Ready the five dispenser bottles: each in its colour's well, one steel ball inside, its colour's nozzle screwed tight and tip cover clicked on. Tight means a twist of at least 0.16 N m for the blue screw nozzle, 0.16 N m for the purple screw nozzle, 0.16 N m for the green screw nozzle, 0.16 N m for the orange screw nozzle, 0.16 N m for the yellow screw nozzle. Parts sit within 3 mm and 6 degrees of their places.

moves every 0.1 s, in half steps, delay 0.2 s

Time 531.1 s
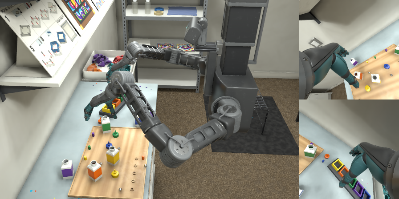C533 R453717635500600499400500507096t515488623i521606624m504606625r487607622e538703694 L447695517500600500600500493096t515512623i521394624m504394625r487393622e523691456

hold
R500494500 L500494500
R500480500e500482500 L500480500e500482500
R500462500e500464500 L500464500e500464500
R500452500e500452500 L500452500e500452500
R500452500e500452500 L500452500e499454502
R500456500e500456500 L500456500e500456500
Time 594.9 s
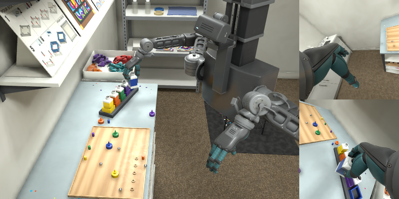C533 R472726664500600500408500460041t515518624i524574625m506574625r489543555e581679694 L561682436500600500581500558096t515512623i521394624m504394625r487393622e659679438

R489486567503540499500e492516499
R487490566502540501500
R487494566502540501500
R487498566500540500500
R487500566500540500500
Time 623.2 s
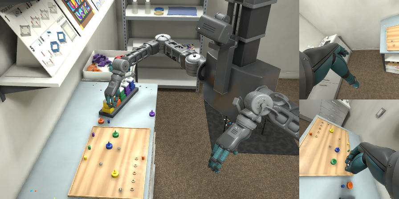C533 R452733596500600499452499412008t514535625i524557625m506558626r490543556e520679686 L564682436500600500581500558096t515512623i521394624m504394625r487393622e661679438

B474521500
B487510500
hold
hold
R500498500
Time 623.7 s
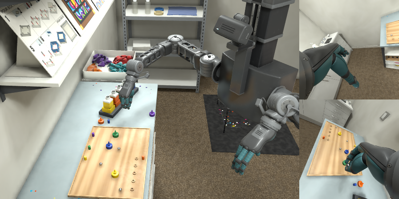C533 R469734595500600499452500412008t514535625i524557625m506558626r490543556e538679685 L582682435500600500581500558096t515512623i521394624m504394625r487393622e679679437

hold
hold
hold
Rt501510497i499495498m500493497
hold
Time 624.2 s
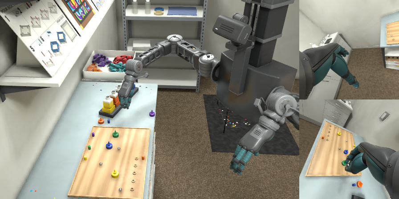C533 R468733595500600499452499412008t514535625i524557625m506558626r490543556e537679685 L581682435500600500581500558096t515512623i521394624m504394625r487393622e678679437

hold
R499476513500502500500
R496456529500506500500
R492462564500512500500
R490484596500518500500
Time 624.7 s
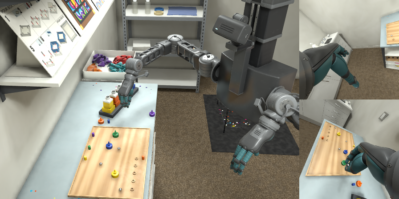C533 R468730597500600499451499413008t515535625i524557625m506558626r490543556e538679685 L581682435500600500581500558096t515512623i521394624m504394625r487393622e678679437

R489500615500520500500
R488506616501520498500
R486508616501522498500e555502519
R486508616500522500500 Le500500500
R489508615500522500500e549500512
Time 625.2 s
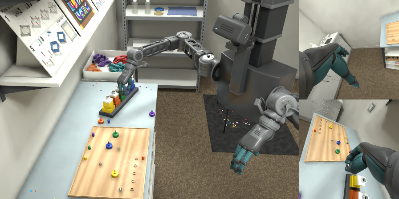C533 R465728622500600499438500422008t515535625i524557625m506558626r490543556e552676691 L581682435500600500581500558096t515512623i521394624m504394625r487393622e679679437

R488510616503522499500e542494509
R486506616502520501500
R487508614502520501500
R488508616500522500500
R488508616500522500500
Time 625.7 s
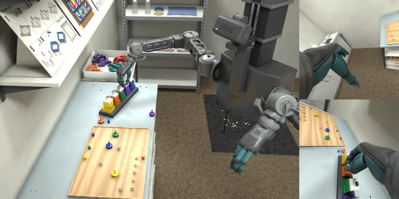C533 R461730652500600499424500435008t515535625i524557625m506558626r490543556e563677694 L581682435500600500581500558096t515512623i521394624m504394625r487393622e678679437

R488508616500522500500
R487512607502520501500
R491522583503516499500
R493530552503510499500
R496524524
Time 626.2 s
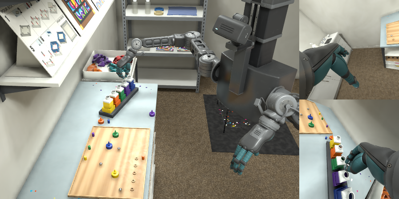C533 R457732681500600499413500450008t515535625i524557625m506558626r490543556e566678695 L581682435500600500581500558096t515512623i521394624m504394625r487393622e678679437

R498510510
hold
R500502500
hold
hold
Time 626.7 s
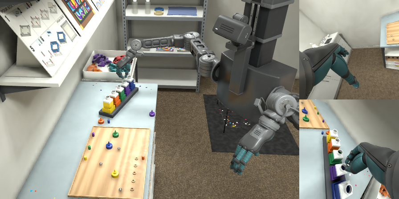C533 R456736686500600500412500453008t515535625i524557625m506558626r490543556e565679695 L581682435500600500581500558096t515512623i521394624m504394625r487393622e678679437

hold
R501508498499500502500
R503518499
R503524499
R501522498t500507498i499497499m500495498
R499514497498500499500t500502499i500499499m500498499
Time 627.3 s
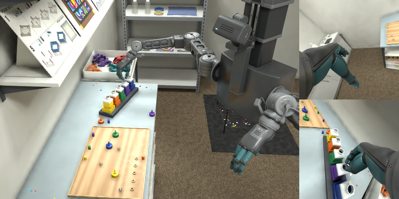C533 R457739686500600500412500453008t515535625i524557625m506558626r490543556e565679695 L581682435500600500581500558096t515512623i521394624m504394625r487393622e678679437

R500504500t500499500i500501500m500501500
Rt500497500i500503500m500504500
Rt500496500i500505500m500506500
Rt500495499i500507500m500507499r500498504
Rt501498500i500504501m500504500r500499505
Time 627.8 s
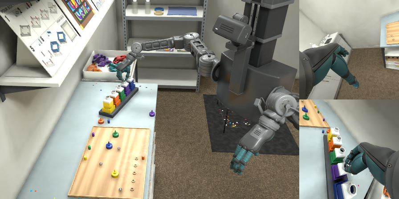C533 R457741686500600499412500453013t514532625i524559625m506560626r490543556e565680695 L581682435500600500581500558096t515512623i521394624m504394625r487393622e678679437

Rm500501500r500499505
Rr500499505
Rt500501500r500499505
Rr500499504
hold
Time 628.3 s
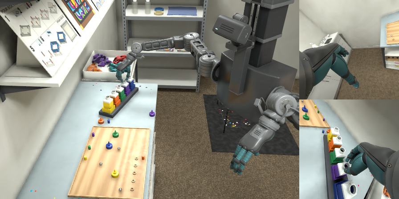C533 R457741686500600499412500453021t515529625i524564626m506565626r490541563e565680695 L581682435500600500581500558096t515512623i521394624m504394625r487393622e678679437

hold
R500478489
R500456474t500496500i500504500m500504500
R502458440500498500500
R502476408500496500500e500492500
R501492390500496500500
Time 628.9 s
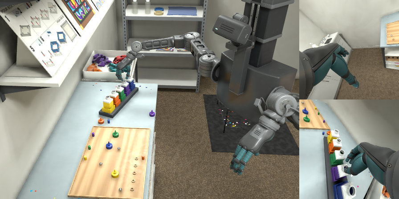C533 R457737683500600499412500453022t515528625i524565626m506566626r490540566e566678695 L581682435500600500581500558096t515512623i521394624m504394625r487393622e678679437

R501498385500496500500
R503502386500496500500
R503504386500494500500
R502508388
R502510388499496502500
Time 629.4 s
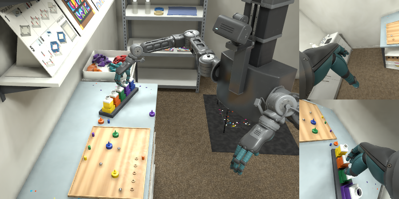C533 R458734657500600500413500450028t515525625i524568626m506569626r490540566e564675694 L581682435500600500581500558096t515512623i521394624m504394625r487393622e679679437

R502512388499496502500
R504514389498494499500e451512488
R502514388
R502512388500496500500
R502514388500496500500
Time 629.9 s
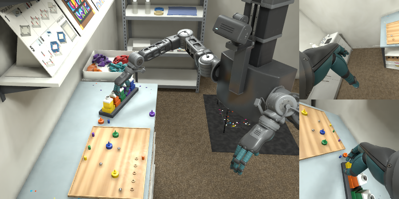C533 R459737628500600500416500446028t515525625i524568626m506569626r490540566e553674692 L581682435500600500581500558096t515512623i521394624m504394625r487393622e679679437

R504514389500496500500
R504512389500494500500
R502512388
R502514388499496502500
R502514388499496502500
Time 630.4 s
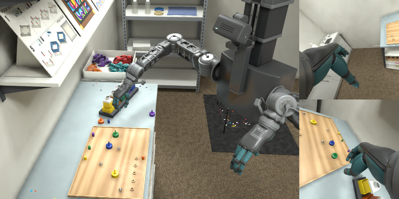C533 R460740599500600500418500443028t515525625i524568626m506569626r490540566e535678684 L581682435500600500581500558096t515512623i521394624m504394625r487393622e679679437

R504514389500496500500
R502512388500496500500
R502512388500494500500
R504512389
R504514389500496500500
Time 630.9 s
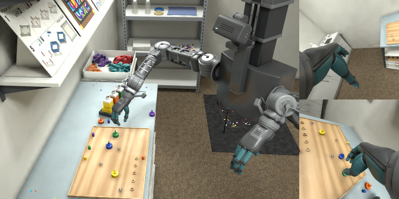C533 R462744569500600500420500440028t515525625i524568626m506569626r490540566e517685668 L581682435500600500581500558096t515512623i521394624m504394625r487393622e679679437

R504514389499496502500e449516409
R502514388499494502500e455516405
R502512388e462518404
R504514389500496500500e469520398
R504512389500496500500e476516397
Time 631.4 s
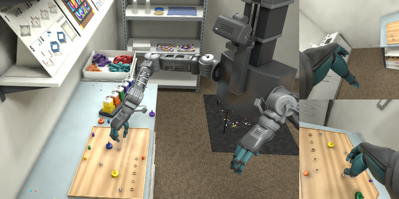C533 R463747540500600500422500437028t515525625i524568626m506569626r490540566e503691645 L581682435500600500581500558096t515512623i521394624m504394625r487393622e678679437

R502512388499496502500e483514395
R502514388499496502500
R504514389500494500500
R504512389
R504512389499496502500
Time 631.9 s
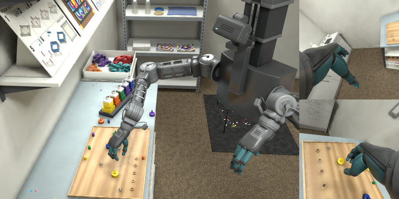C533 R464751511500600500425500434028t515525625i524568626m506569626r490540566e498696617 L581682435500600500581500558096t515512623i521394624m504394625r487393622e679679437

R503516395499496502500
R502526423e520504422
R500534454
R497524481
R498512495
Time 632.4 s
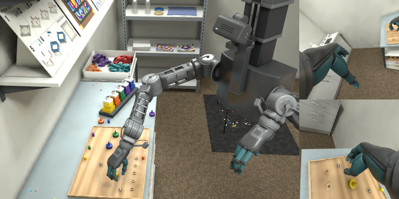C533 R466755484500600501427501432028t515525625i524568626m506569626r490540566e503698590 L581682435500600499581500558096t515512623i521394624m504394625r487393622e678679437

R498502499
hold
hold
R500500500500498500500
hold
hold
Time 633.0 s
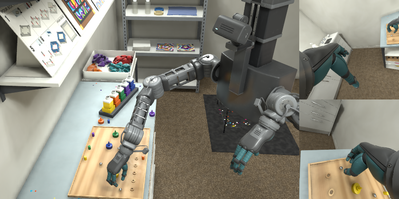C533 R465759482500600500427500432028t515525625i524568626m506569626r490540566e504699587 L581682435500600500581500558096t515512623i521394624m504394625r487393622e678679437

R506520496
R509540493498500499500
R509550495
R503542499
R500528500
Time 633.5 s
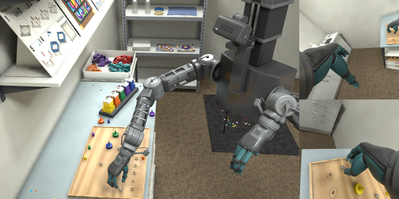C533 R466763481500600500428500431028t515525625i524568626m506569626r490540566e505701586 L581682435500600500581500558096t515512623i521394624m504394625r487393622e678679437

R500514500
hold
hold
R500500500
hold
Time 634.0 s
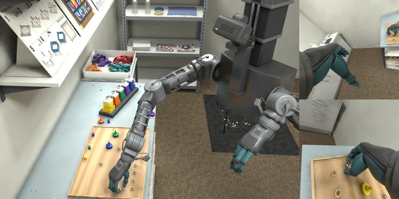C533 R467769481500600500428500431028t515525625i524568626m506569626r490540566e506704586 L581682435500600500581500558096t515512623i521394624m504394625r487393622e678679437

hold
R500504500
R500512500
R501516498502500501500t500507500i500493500m500494500
R501512498
Rt500508499i500492499m500494499
Rt501508499i500492499m500494499
R501506503t501508499m500495500
